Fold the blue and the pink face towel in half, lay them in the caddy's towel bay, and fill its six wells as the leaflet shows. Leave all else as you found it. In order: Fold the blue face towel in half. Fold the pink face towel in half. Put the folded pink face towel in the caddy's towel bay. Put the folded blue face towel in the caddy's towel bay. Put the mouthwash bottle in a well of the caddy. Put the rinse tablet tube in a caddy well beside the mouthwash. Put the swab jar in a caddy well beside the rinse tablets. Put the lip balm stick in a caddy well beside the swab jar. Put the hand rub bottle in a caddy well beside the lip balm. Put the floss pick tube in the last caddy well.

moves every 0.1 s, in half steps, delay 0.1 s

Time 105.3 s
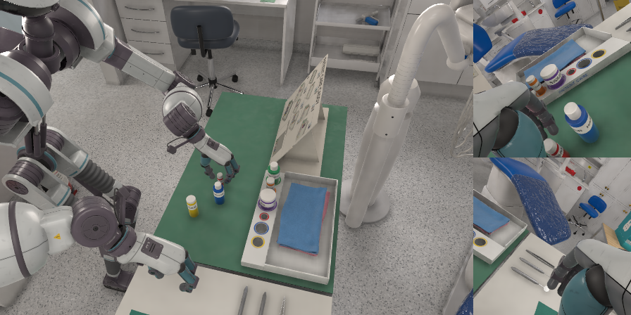C547 R451691341500600500597500475045t521525653i530591654m506591655e322612302 L470730448500600500403500525032t522469653i530417655m505416654e424716561

Lt500497500i500503500m500503500
Lt500496500i500506500m500505500
Lt500496500m500505500
Lt500496500i500506500m500505500
Lt500496500i500506500m500505500
Lt500496500i500506500m500505500
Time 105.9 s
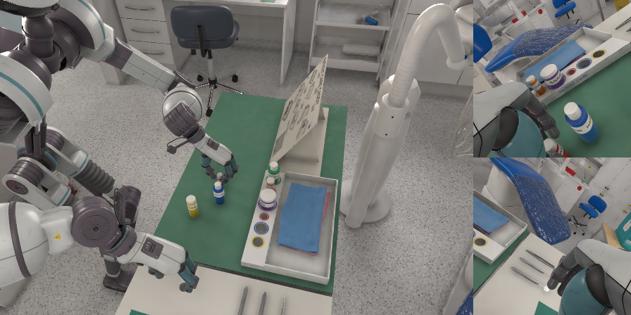C547 R451691341500600500597500475045t521525653i530591654m506591655e322612302 L470730448500600500403500525021t522465653i530423655m505422655e424716561

Lt500496500i500506500m500505500
Lt499496500i500506500m500505500
Lt500501500i500501499m500505500
Lt500497499i499503498m500501499
L501500499t501492498i499505498m501501499
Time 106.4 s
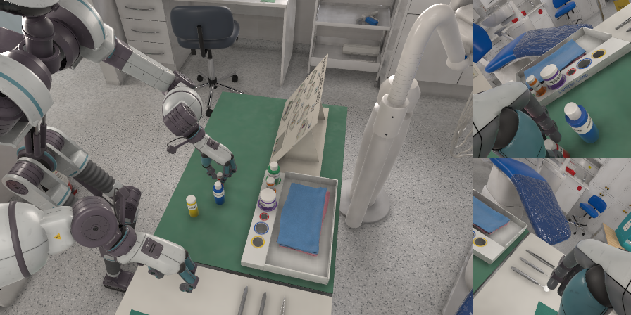C547 R451691341500600500597500475045t521525653i530591654m506591655e322612302 L470730448500600500403500525012t521462654i530430655m505429655e424716561

Lt501490498i500506499
Lm500502499
hold
Li499506498
hold
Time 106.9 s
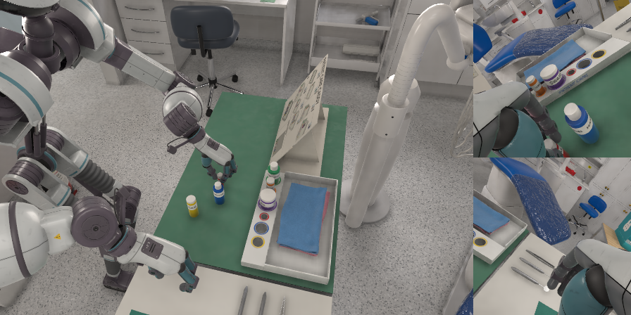C547 R451691341500600500597500475045t521525653i530591654m506591655e322612302 L471730448500600500403500525010t522460653i531431655m505429655e424716561

hold
hold
L500488500
L501468499t501491498e518486493
L507440490501502499500
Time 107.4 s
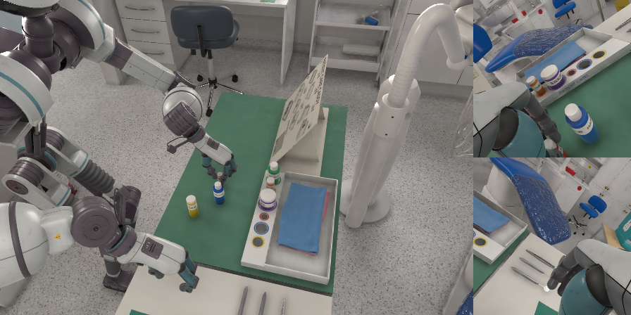C547 R451691341500600500597500475045t521525653i530591654m506591655e322612302 L471728448500600500403500525010t522460653i530431655m505429655e424715561

L517416480i500507497m501503498
L527402471500502500500t501490497
L534398464e566458438
L544410454501502501500
L556428443501504501500
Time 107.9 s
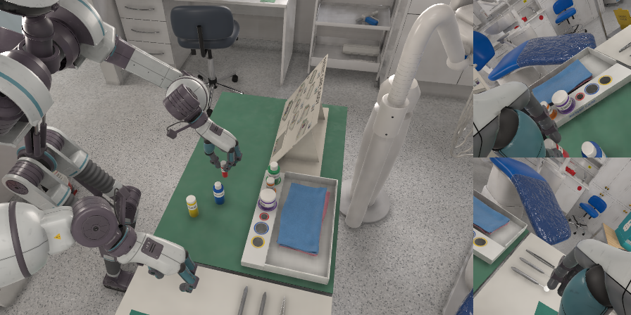C547 R451691341500600500597500475045t521525653i530591654m506591655e322612302 L476707441500600500403500526010t522460653i530431655m506429654e436708551

L567454431500506500500
L574476424499506499500
L579490420499506499500e546450447
L580498419499506499500e554430458
L579508423500506497500e555420471
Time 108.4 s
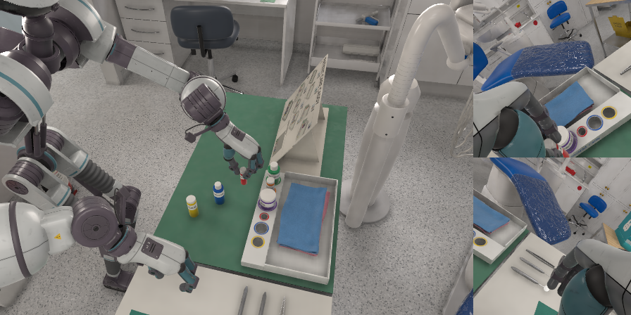C547 R451691341500600500597500475045t521525653i530591654m506591655e322612302 L494698423499600501405499531010t522460653i530431655m506428654e448698533

L573524426e536446465
L557550444497504497500e512484472
L533582468e487524490
L511596492e476540510
L501580501
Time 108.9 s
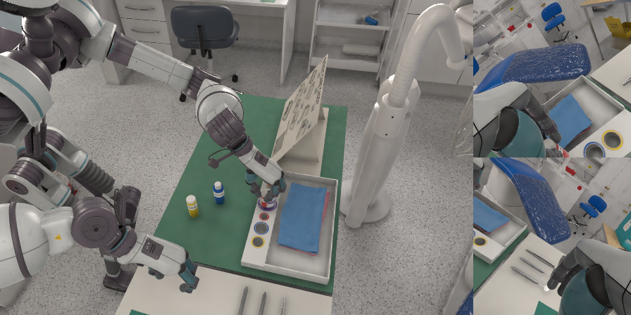C547 R451692341500600500597500475045t521525653i530591654m506591655e322612302 L507710409500600501406499534010t522460653i530431655m506428654e456687525

L500550503
hold
L500508500
hold
L499502501
